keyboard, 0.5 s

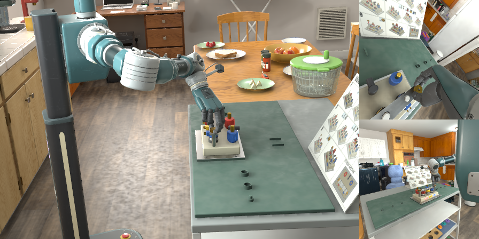R 82 632 1524, 1 100 1, 50 0 -87, 14, tips 16 31 124, 24 57 125, 6 62 126, -10 43 56, -22 42 51. Base. Camera 1548, -2 36 93, 100 5 0

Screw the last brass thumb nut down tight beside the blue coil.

> d1 r1 s2 e42 x14 index 0 2 1
